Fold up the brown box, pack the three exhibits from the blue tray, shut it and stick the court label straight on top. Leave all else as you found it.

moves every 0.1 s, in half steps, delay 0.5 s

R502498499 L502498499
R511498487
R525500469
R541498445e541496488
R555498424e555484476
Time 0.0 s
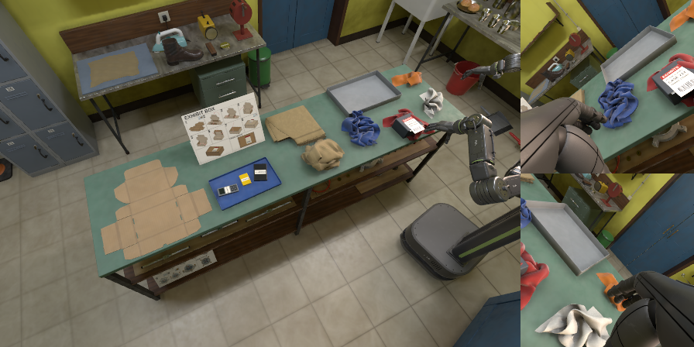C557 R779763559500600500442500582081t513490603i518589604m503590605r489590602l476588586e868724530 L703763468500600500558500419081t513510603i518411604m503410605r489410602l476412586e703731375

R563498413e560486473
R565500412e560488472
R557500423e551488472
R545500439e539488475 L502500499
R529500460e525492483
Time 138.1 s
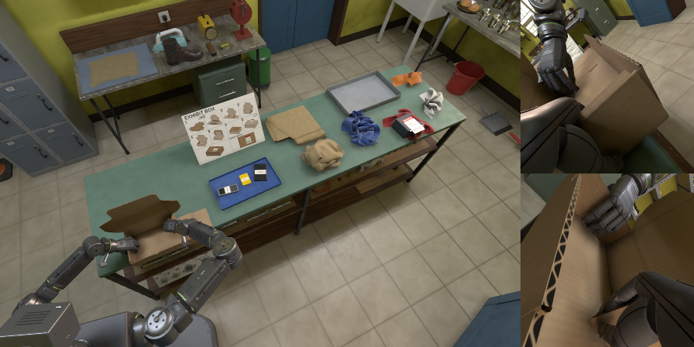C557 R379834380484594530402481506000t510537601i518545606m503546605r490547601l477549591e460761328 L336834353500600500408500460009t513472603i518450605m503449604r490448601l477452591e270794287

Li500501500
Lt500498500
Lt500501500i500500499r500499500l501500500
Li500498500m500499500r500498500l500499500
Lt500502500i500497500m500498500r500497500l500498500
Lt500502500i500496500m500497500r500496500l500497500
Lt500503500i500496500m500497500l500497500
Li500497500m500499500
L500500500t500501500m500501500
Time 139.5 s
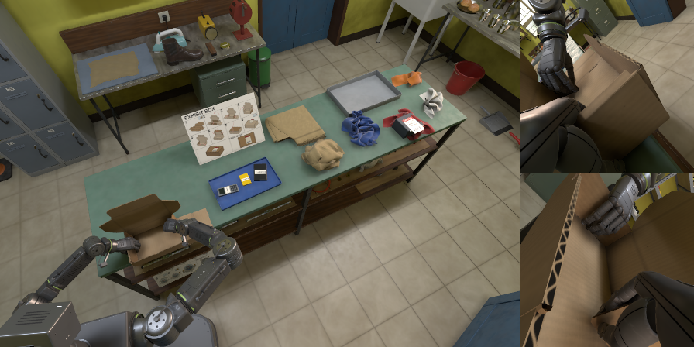C557 R379834380484594530402481506000t510537601i518545606m503546605r490547601l477549591e460761328 L336835353500600500408500460019t512477604i518446605m503445604r490444602l476448591e270794287

L486434491507496483500t500502500i500500501m500499500r500499500l500498500
L473454482513492469500t500505500i500496500m500496500r500495500l500495500
L463470476520490456500
L464486478519492459500m500498500
L475502486515494472500
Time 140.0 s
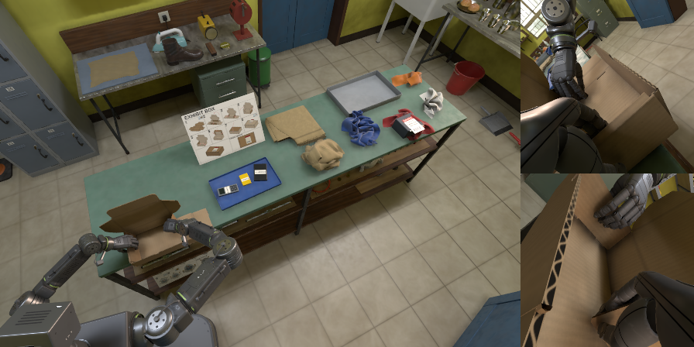C557 R379834380484594530402481506000t510537601i518545606m503546605r490547601l477549591e460761328 L336825353500600501408500460030t512481604i518439605m503439605r490439602l476438592e269791288

L488518495508496485500
L496530500
L498536501
L500536500
L499532498
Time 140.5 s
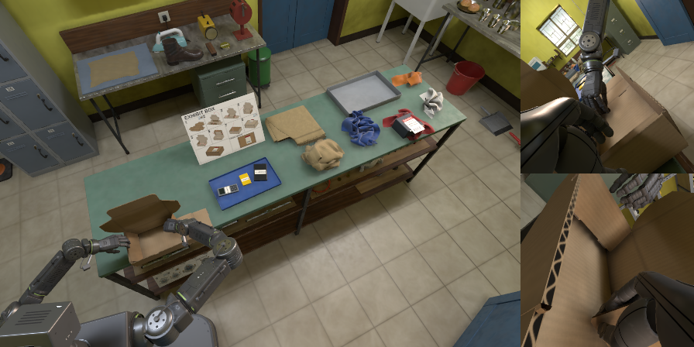C557 R379834380484594530402481506000t510537601i518545606m503546605r490547601l477549591e460761328 L332814350521597511413524457039t512486604i518435605m503435605r490434602l476433592e261792277

L500530500m500501502
hold
Li500503500m500503503
Li500504500m500504504r499501500
hold
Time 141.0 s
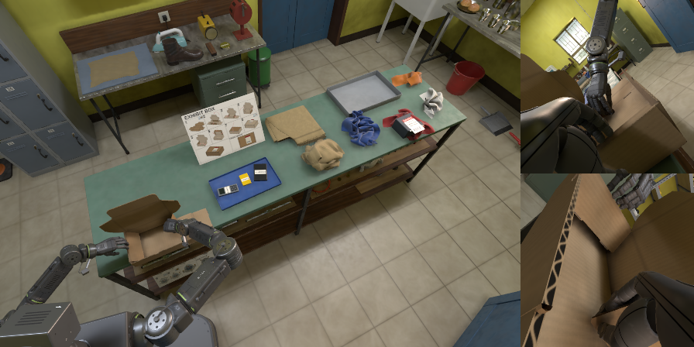C557 R379834380484594530402481506000t510537601i518545606m503546605r490547601l477549591e460761328 L330818350528595516416532456040t512486604i518434605m503433604r490434602l476433592e260795272

Li500505500r500501500
Lm500504504
Rt504514494i498488495m501494497 Lm500505504
Rt501503499i500497499m500499499 Li500505500m500505504
Rt500499500i501501500m500501500r500501500l500501500 Lm500505504
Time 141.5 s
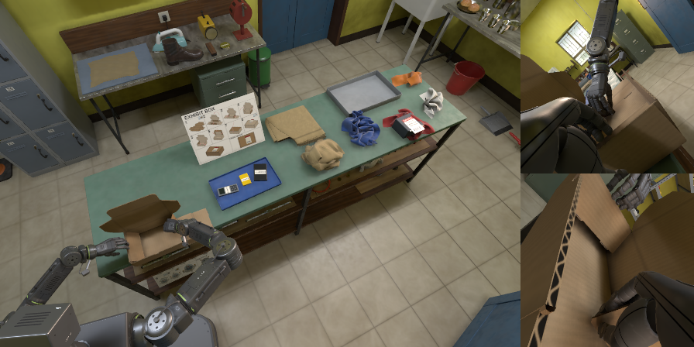C557 R379834380484594530402481506000t510537601i518545606m503546605r490547601l477549591e460761329 L330819349529594517417534457042t512487604i518432605m503433603r490433602l476433592e260796272

Rt501499500i501501500m500501500r500502500l500502500
Rt500499500i501502500m500502500r500503500l500503500 Li500504500
Rt500498500i501503500m500503500r500503500l500503500
Rt501492501i501511500m500508500r500507501l500507500 Lm501505504
Rt502482502i501519500m500511500r500512501l500510501
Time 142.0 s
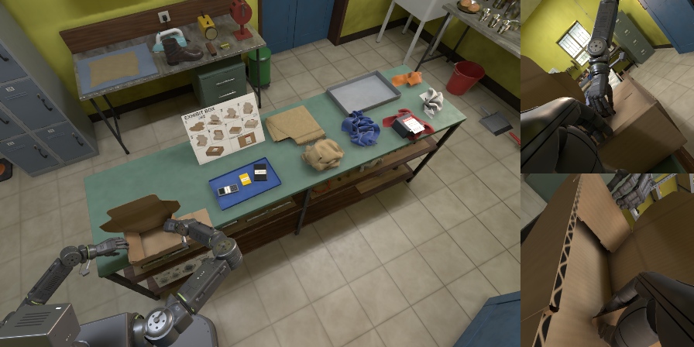C557 R379835380484594530402481506000t509536601i517546606m503546605r490548601l477549591e459762329 L330818349530594518417534457040t512487604i518434605m503433604r490434602l476433592e260796271

Rt503481503i500521500m500512500r500512501l500511501
Rt504479503i500520499r500507500
Rt506477504i500505500 Li500502500m500505503
Rt507475503i500497501 Lm500506502
R505506502t508471502i500496501m501502500r500502500l500502500 Li500501500
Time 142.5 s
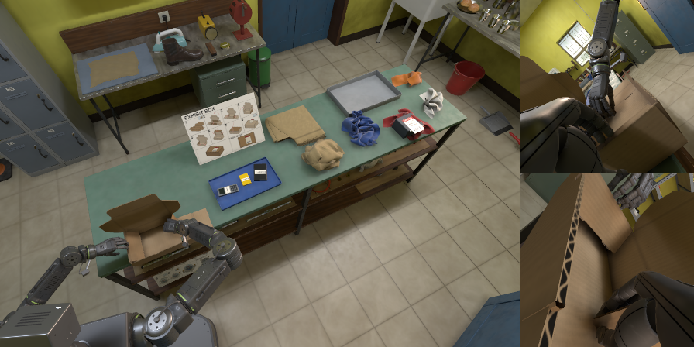C557 R379835380484594530402481506005t510531602i518547605m503550605r490552601l477553591e459762328 L330818350530594518417535457039t512487604i518435606m503434605r490434602l476433592e260796271

R505478502t510469502
R505446502t510468500i500501500m500504500r500504500l500504500 Lm499507501
R503418501t509476498i500502500
R499406498497500499500t499500500i500503500m500504500r500504500l500504500 Li500501500
R497418490495494494500t495515502 Li500499500m499507501
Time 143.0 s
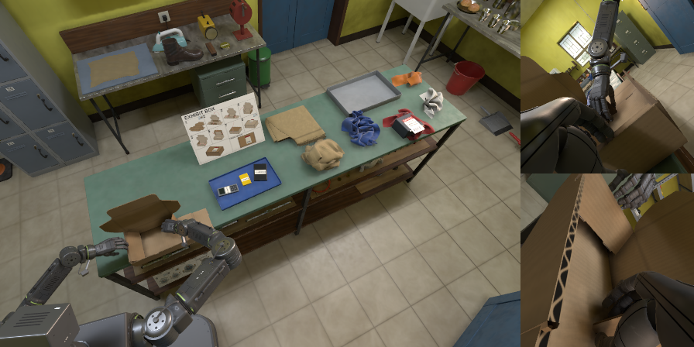C557 R378835380484594530402482506027t509525602i518567605m503562605r490563602l477564592e459762329 L330818349530594518417535457039t512487604i518436606m504433606r490434602l476433592e260796271

R498440479486486487500t494510502m500502500r500504500l500504500
R500460460476474474500t496502500i500503500m500503500
R498472445467466467500t498502500i500504500m500504500r500503500l500503500e475468522
R498480440463462463500t499503500e465472527 Lm500508500
R499486446467466467500t500504500e462478526
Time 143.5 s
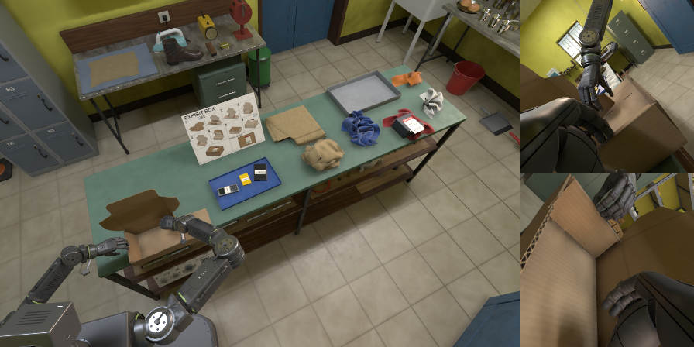C557 R379823380485595529402482506063t519491603i518567605m503567606r490567602l477569592e462754328 L331819350530594517417534457039t512487604i518436605m503434606r490434602l476433592e260796271

R500492466477476478500t500504500i500498500m500499500e472484519 Li501499500
Rt501509500i500495500m500497499 Lm500509500
R500500496t500501500i500501500m500501500
R499500498m500501500l500501500 Li500499500
Lm499510500
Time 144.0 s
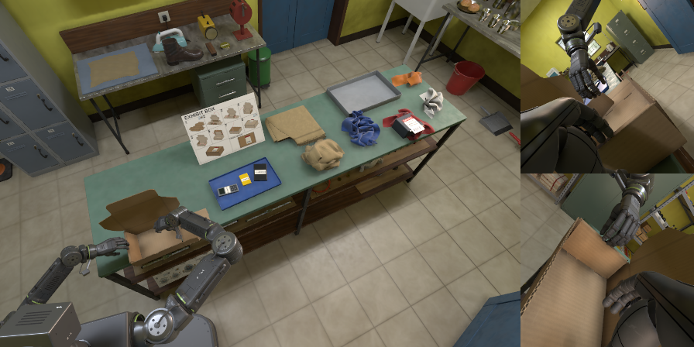C557 R379814371498599511401499490056t512503605i518571605m503572605r490572602l476574592e460747330 L331819350530594517416534457040t512487604i517436605m503433606r490434602l476433592e260796271

Rl500501499
Rt507503501i500505500m500502500l500502499
Rt531520497i501518496m500512501r499506501 Lm500511500
Rt545541485i503533489m500530498r498521498l497508497
Rt538557470i504539480m500545488r497538490l493520490
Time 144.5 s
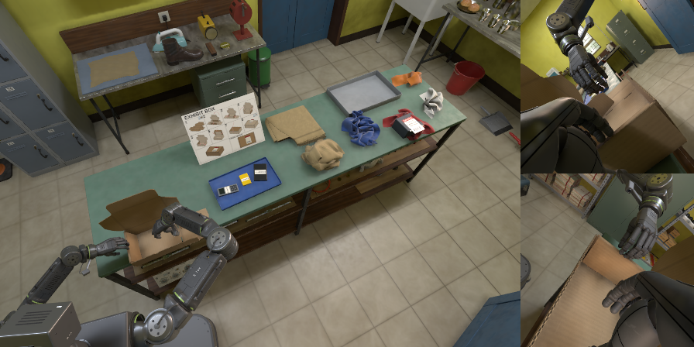C557 R380812366507600501402507479051t513508605i518571605m503572605r490572602l476574592e456745332 L331819350530594517416534457040t512487604i518435605m504433605r490434602l476433592e260796272

Rt508562461i503530481m500539484r496540482l491526483 Li500499501
Rt488546470m500523486r497527483l492522483
Rt484524484i501506494m500510491 Lm500512500
Rt491507497i501502497m500506494r500505495
R498502501t496502499l499503497 Li500498500
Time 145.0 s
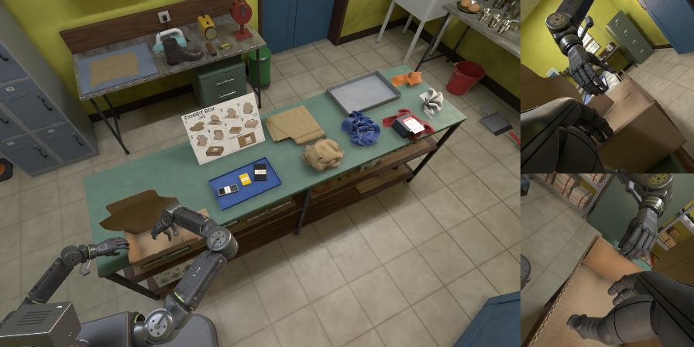C557 R380812366507600501402507479050t551532599i520597599m503593606r489586602l476577591e456745333 L331819350530594517416534457040t512487604i518435605m503433605r490434602l476433592e260796272

R492518497i500501499
R480542492m500502499r500501499 Lm500513500
R469568487r499500500
R462582483i500500499
R460580483i500501498m500500499r500499500
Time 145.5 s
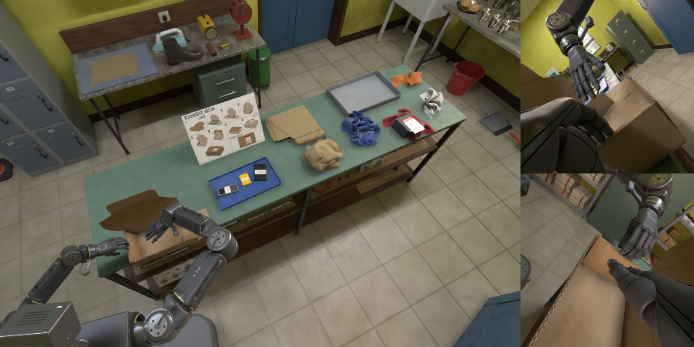C557 R380812366507600501402507479024t549586563i522620582m503626588r485621583l467602573e456745333 L331819350530594517416534457040t512487604i518435605m503433605r490434602l476433592e260796272

R456568480i500500499m500501498
R455552478i500500501e462520517 Li501500500
R453540479m500501498e464510517 Li500501500
R460528483 L497522499
R466518486i500500499 L496518497m500513499
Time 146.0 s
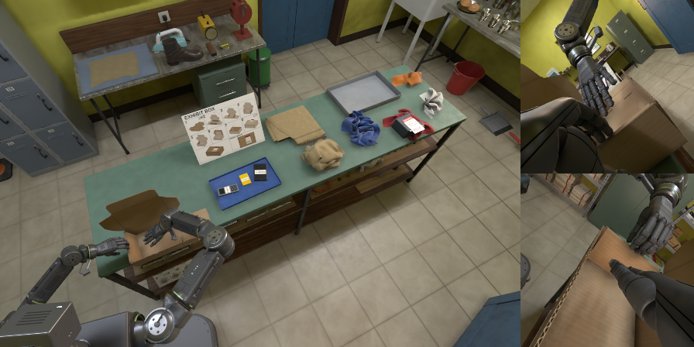C557 R375824364507600501402507479025t546587562i522621581m503629586r485622582l467603572e452750335 L331819350530594517416534457040t512487604i518434605m503434605r490434602l476433592e260796272

R474512489i500499500 L496514497i500502500
R477510490i500500499 L496512497
R478508489 L499512498
R478506489m501502497 L499512498
R478506489 Lm500508500
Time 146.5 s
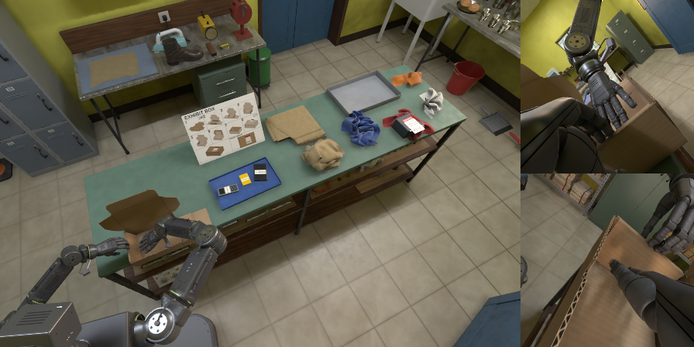C557 R366834360507600501402507479024t547587562i522621581m503627588r485621582l466603572e444754339 L331819350530594517416534457040t512487604i518434605m504434605r490434602l476433592e260796272

R477506490i500500501m502504495 Lm500504501
R479506490 L498516496i500499500m499500502
R485506492m502505493 L498520496m499496504
R490506494m502505492 L498524496m500493505
Rm502506492 L499528498m500491506
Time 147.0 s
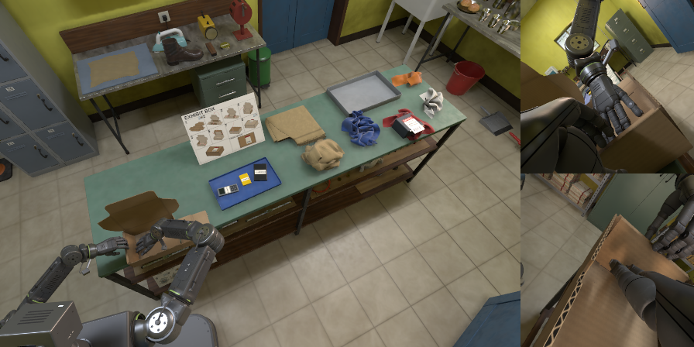C557 R361835358506600501402506480023t547587562i522620581m503625590r485621582l466603572e441755340 L331818350528594516416533456035t512487604i518435605m503443603r490434602l476433592e260796272

Rm503506491 L499530498m500487507
Ri500500499m503507490 Lm500484508
Rm504507489 Lm500481508
Rm504508487 Lm500478509
R492506497m504508487 Lm500476509
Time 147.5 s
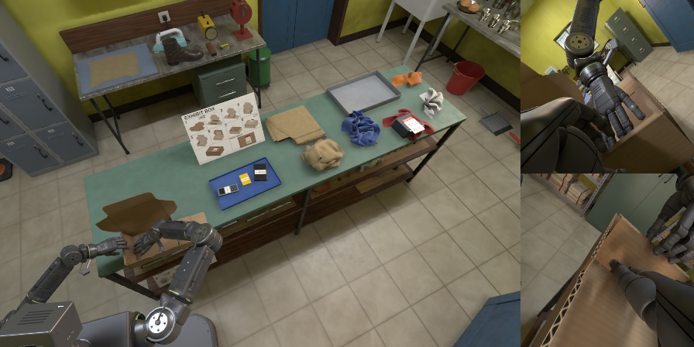C557 R359836357505600501402505480022t547587562i522621582m502624591r485621582l466603572e439756341 L330819350528595517416532456032t512487604i518435605m503448601r490434602l476433592e260796272

Rm504508487 Lm501475509
Rm504511486 Lm501474508
Ri500500501m505511488 Lm501474508
Rm502505494 Lm500502499
Rm500503497 Lm499511498
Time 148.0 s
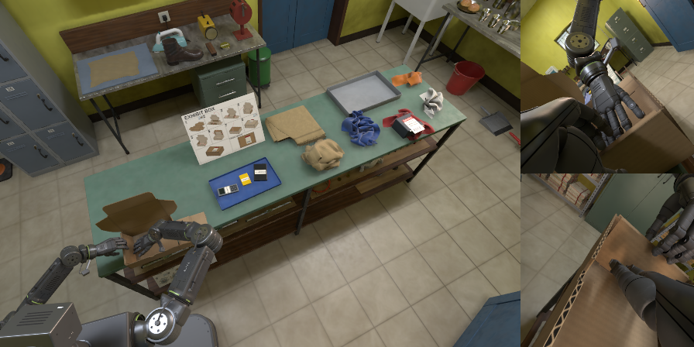C557 R359836357505600501402505480022t547587562i522620581m502624588r485621582l466603572e439756340 L330819350528594517416533456034t512487604i518435605m503445600r490434602l476433592e260796272

R504496494m500502499 L504494491m499512498
R504496495m499501500 L504494491t501498500m500507498
Ri500500499m499500502 Lm500504499
R503498496m498499502 Lt501497500m500502499
Rm498498504
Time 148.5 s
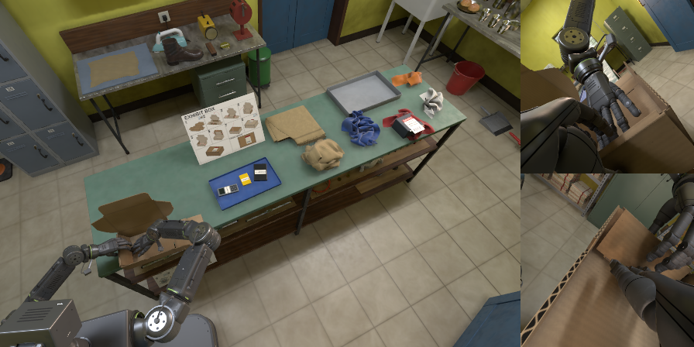C557 R358837357507600501402507479027t547587562i522621581m507634576r485621582l466603572e438756341 L330823350528595515416531456046t512488604i518435605m504424608r490434602l476433592e260797272

Rm498498503
Rm498498504
Ri500500501
Rm499498503 L500502500497502504500i500501500r500504500l500504500
Rm499497504 L499510503493506513500t501489498i500506499m500503499r500506500l500506500
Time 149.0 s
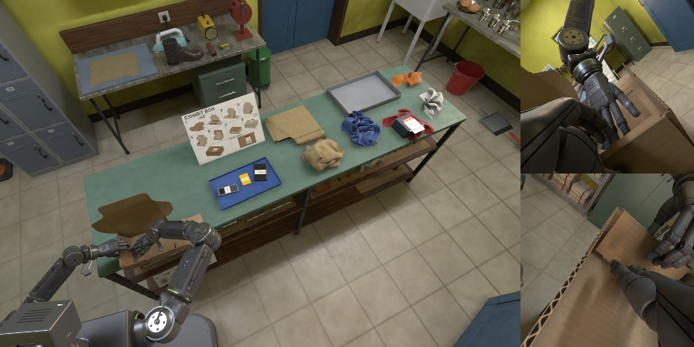C557 R358836357507600501402507479028t547587562i522620581m506635576r485621582l466603572e439755341 L330822349527595515416531456041t512488604i518435605m504434605r490434602l476433592e260797271

R502500499m500496505 L499516507489510522500t501480496i500510498m500505499
R504498500i500500499m500497504 L498520510489512526500t502472492i500514497m500507498
R510492502m501497504 L498518510490510523500t501481494i500509498m500505499
R525480505i500500499m501498503 L497512508t499510503i500496502m500501501l500499500
R539468507m501500500 L497508504496502509500t498513505i500495502m500497502r500501500l500501500
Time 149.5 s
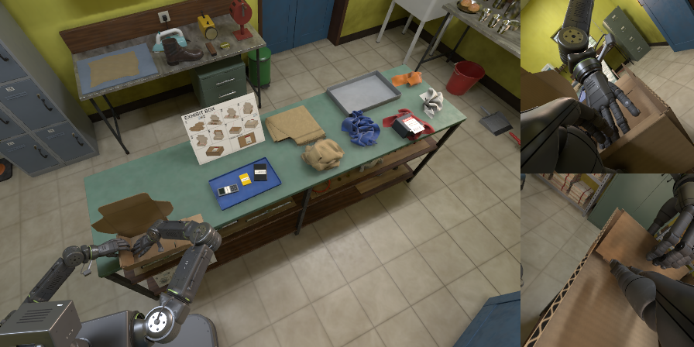C557 R358836356507600501402507479027t547587562i522621581m503632581r485621582l466603572e439755341 L330822349526595514415530456039t513487604i518435605m503435605r490436602l476435592e260797272

R547460507e542476485 L497508504498502505500t499507503i500499501m500498501r500504500l500504500
R546454506 L497508504498502505500t500494499i500504499m500501500e504490512
R544448502500502500500m500501499 L496510505497502508500t501490498i500506499m500503500r500502499l500501500e506488512
R542442499 L496512505497504508500t501486496i499507498m500504499r500503499l500502500
R541442497 L495516503496504509500t501484495i499508498m500504499r500504499
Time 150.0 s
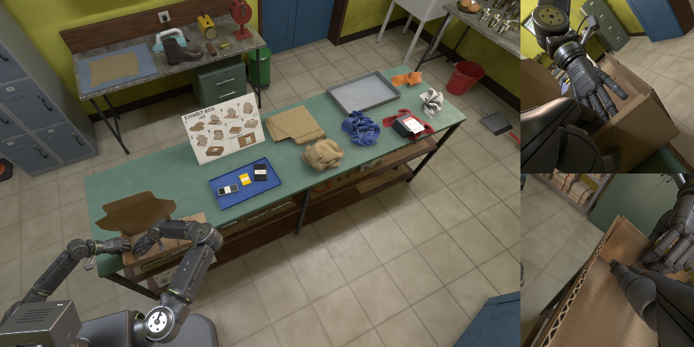C557 R361834357507600502402507479024t547587562i522620581m503628587r485621582l466603572e441755340 L329826351513599505409514461018t513472602i518442605m503441604r490440602l477438592e262794279

R535444493 L496516502497504508500t501486495i499508498m500503499
R519452488498498501500 L496514502497502508500t501492497r500504499
R499458480498496501500 L496518502497502508500t502485494i500513497m500505499r500505499l500502500
R478458471497492504500 L496522500496500509500t502482492i500514495m500506498
R464458465498488505500 L494524501496500509500t502480491i500515495
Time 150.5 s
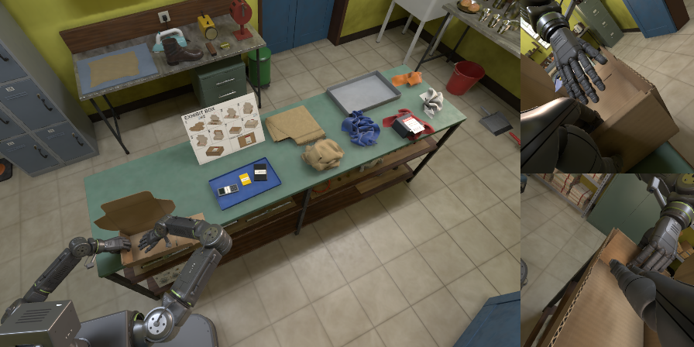C557 R371823358506600502402507480025t547587562i522620581m504629586r485621582l466603572e450748336 L328828352508600503408509462013t513470603i517445604m503442604r490443602l477442592e264792281

R457456459496488506500 L493528499t503477489m500506498r500503499l500501500
R454458459496488506500 L492530497l500501500
R458462463496488506500 L490532498
R467470470498490505500 L490532498
hold
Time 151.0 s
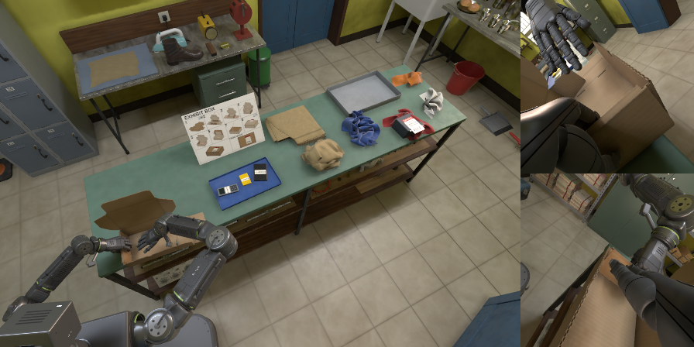C557 R372813354505600501403505477025t547587562i522620581m504629586r485621582l466603572e456744333 L328829352502600502407503464009t514467602i517446604m503445604r489445602l477445592e265792283

R489492492
Lr501502500l500502500
hold
hold
hold
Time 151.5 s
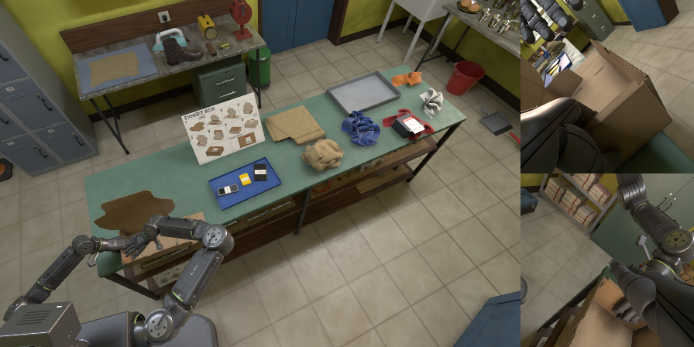C557 R364805347500600500405500469025t547587562i522620581m504629586r485621582l466603572e453742335 L328830353501600501407502464009t514467602i518446604m503445603r489445601l477445592e265792284

hold
R496500502
R496502505
hold
R496502502
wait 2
Ri500500501
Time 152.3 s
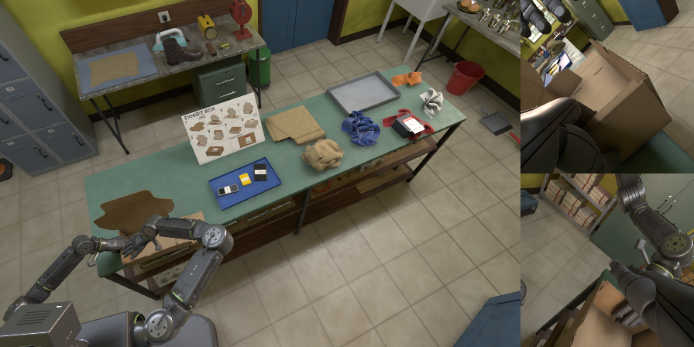C557 R363805346500600500405500469025t547587562i522620581m504629586r485621582l466603572e452742335 L327831353501600501407501464009t514467602i518446604m503445603r490444602l476446592e265792284

Rt511492505i499496506m500497503r500500501
Rt519470519i497486514m500489509r501495506l501500500
Rt510445534i496479518m500476516r502485513l503496505
Rt480427537i496473517m500470514r503481515l506491509
Rt454430525m500476510r503480512l507490510
Rt455452509m500485504r502486507l506493506
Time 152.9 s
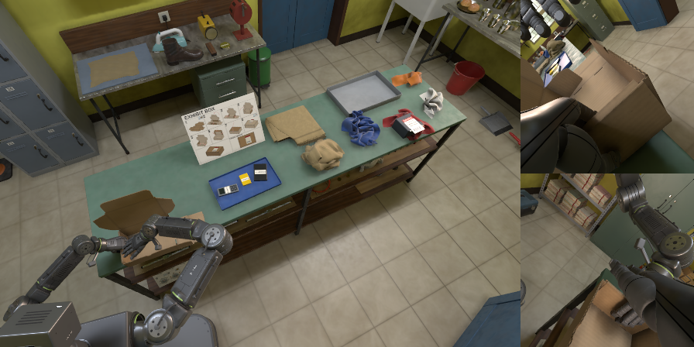C557 R363805347500600500405500469025t547587562i522621581m504629586r485621582l466603572e452742335 L327831353501600501407501464009t514467602i518446604m503445603r490444602l476446592e265792284

Rt475475499m500492502r501488505l504496503
Rt492489497l502496503
R494500496500506500500t494496499
R483502480500532500500 L498520496
R471502461500558500500e493454499 L498518496
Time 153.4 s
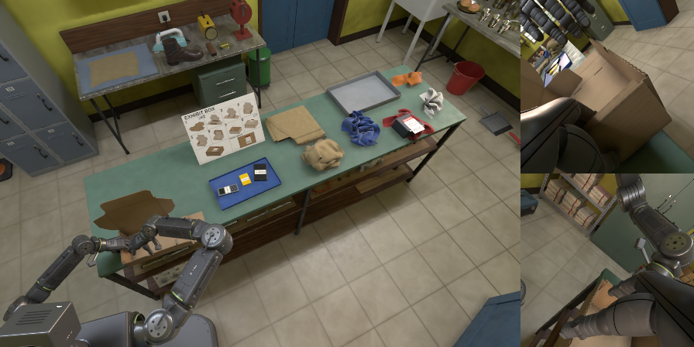C557 R363805347500600500405500469073t533506606i517588605m504596604r489600599l473593582e452742335 L327831353501600501407501464009t514467602i518446604m503445603r490444602l476446592e265792284

R464502447501574502500t499500500e488460502 L498516496
R458502441499578503500e482492509 L498512496
R455506447500582504500 L500510496
R449510461501586506500 L501508497
R441514477504588507500 L501506497
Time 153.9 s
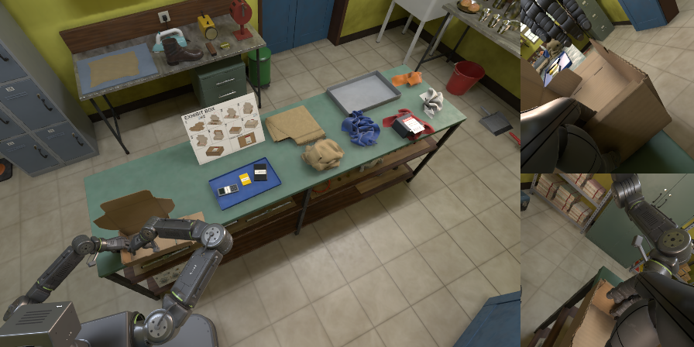C557 R361805345500600500402501479081t513489603i517586605m504590605r489591602l476588586e452741335 L327831353501600501407501464009t514467602i518446604m503445603r490444602l476446592e265792284

R436518486504588507500e399560539 L501504497e503500501
R437520492503586505500e379540535 L503502496
R443522494503580505500e371518528
R460516496502556504500e401500517 L503502496
R480508497e447500507
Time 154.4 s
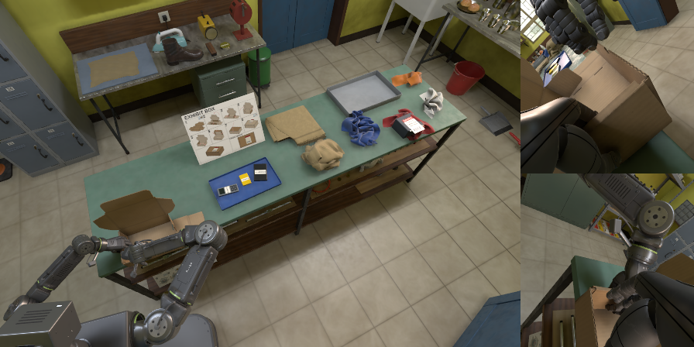C557 R352807335501600500407500537081t513489603i517586605m504590606r489591602l476588586e446741338 L327830353501600501407501464009t514467602i518446604m503445603r490444602l476446592e265792284

Re480500501 Lr500503499
hold
hold
L501502497
hold
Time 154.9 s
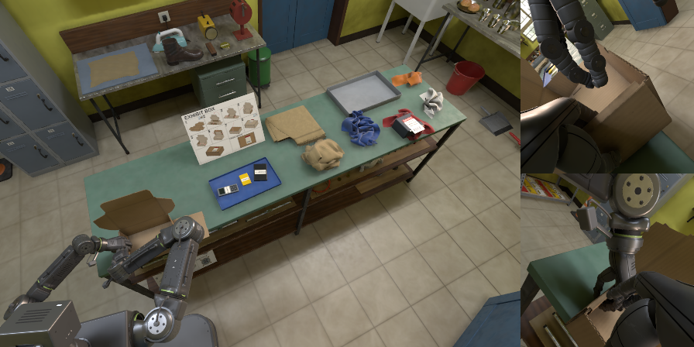C557 R340811333498600502439497579081t513489603i517586605m504590606r489591602l476588586e424748345 L327830353500600500407500464009t514467602i518446604m503445604r490445602l476446592e265792284

hold
R504500498
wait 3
R503514496e494492501
R504526495e488488502
R504530495502498499500e488492502 L502500499
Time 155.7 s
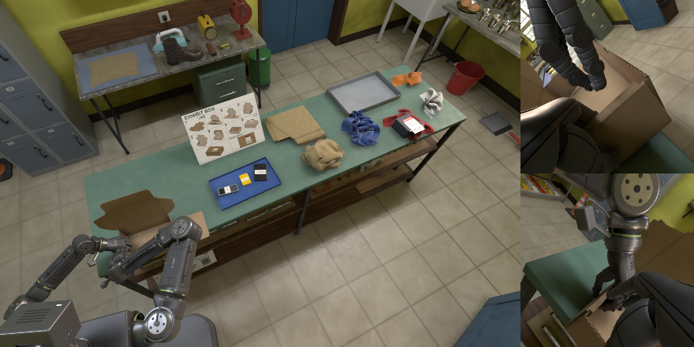C557 R340811333498600502441497581081t513489603i517586605m504590606r489591602l476588586e422748345 L328830353500600500407500464009t514467602i518446604m503445604r490445602l476446592e265792284

R504524495 L504498500t502483492i499511497m500504499r500502500
Lt500494498i500504499m500501500r500501500l500501500
R504506498 L506498499t500501500i500499500m500499500r500499500l500499500
Ri501504499 L512500498t500501500i500499500m500499500r500498500l500498500
L520504499500502500500t500499500i500501500m500500499r500500499l500499500
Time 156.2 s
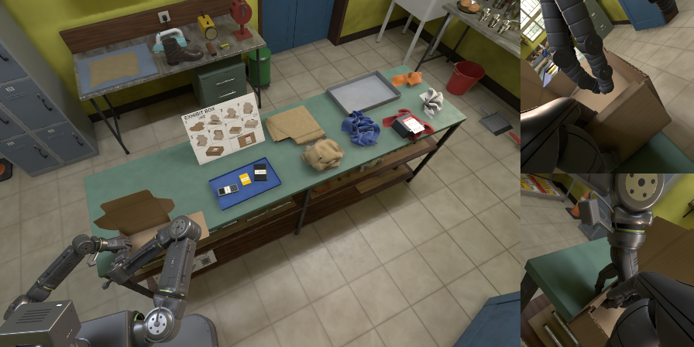C557 R341814333498600502441497581081t513489603i517586605m504590606r489591602l476588586e421747345 L328830353500600500407500464008t514467602i518446604m503445604r490445602l476446592e265792284

Ri501504499 L520510499t500499500i500499500m500499500r500499500l500499500
L513516500t500500499m500498500r500499500l500499500
Ri500501500 L505518497i500498500m500499500r500499500
Ri500499500 L498514496t500504501i500500501m500500502r500502500
L495508496t500502501i500499500m500498501r500503500l500501500
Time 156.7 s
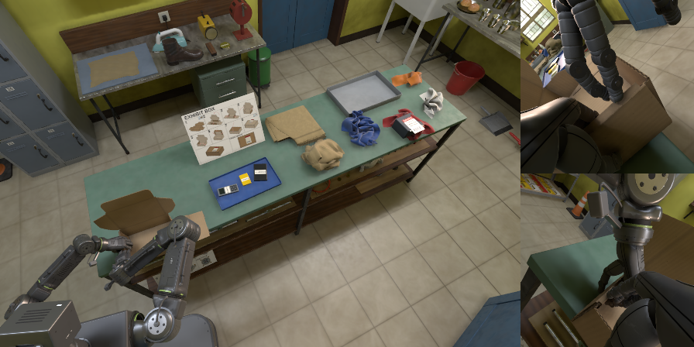C557 R341816333498600503440496580081t513489603i517587605m504590606r489591602l476588586e420748345 L329830353500600500407500464013t513470603i518445605m503444604r490444602l477445592e266792285

L494504496t500494499i500504499m501500500
L494502496t502482494i499509498m500504499
Ri500503499 L492502497t502480492i499510497m500505498r500502500l500501500
Ri499504499 Lt503476488i499515495m500507498r500505499
Ri499504499
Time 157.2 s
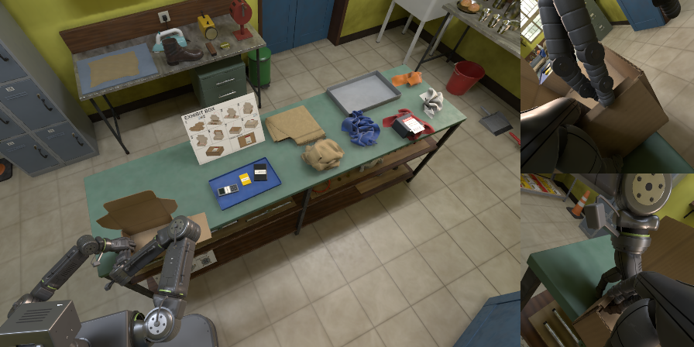C557 R341817333498600503440497580081t513489603i518588605m503590606r489591602l476588586e420748345 L331833353500600500406500465017t513473603i518443605m503443605r490444602l477444592e267793285

Li500516495l500501500
Ri501500500 Lm500506498r500505499l500502500
Ri501500500 Lt502478489i500516494m500506498
Lt502478489m500506498r501505499l500502500
Ri500501500
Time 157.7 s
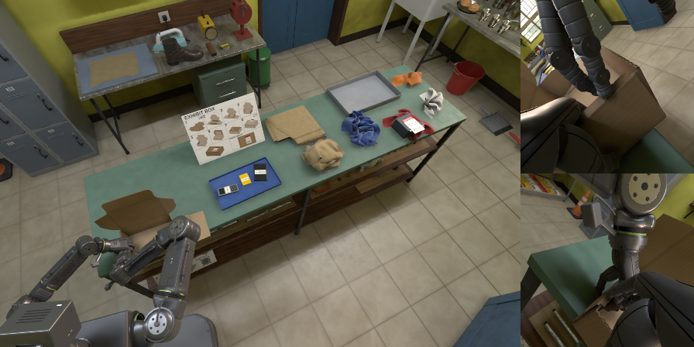C557 R341817333498600503440497580081t513489603i518589604m504590606r489591602l476588586e420748345 L329834352500600500406500465009t513467602i517446604m503445604r489445602l477445592e267793284

hold
hold
Lt502478489r500505498l501502499
L500502500
hold
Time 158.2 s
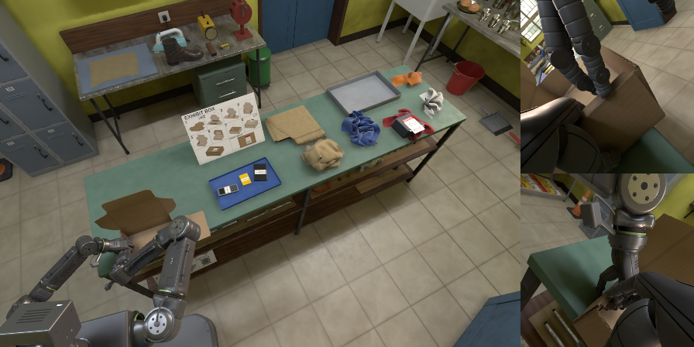C557 R341817333498600503440497580081t513489603i518588605m504590606r489591602l476588586e420748345 L329834352500600500406500465005t513466602i518448604m503447604r490447602l477447592e267793284

hold
hold
R504496500 Lt502480490i498513495m501504499r500503499
R509492504500498500500 Lt501483493i499511497m501503500l499500500
R511498503 Lt501486494i499510497m500502500r500502499
R511506503 Lt500488495i500509497
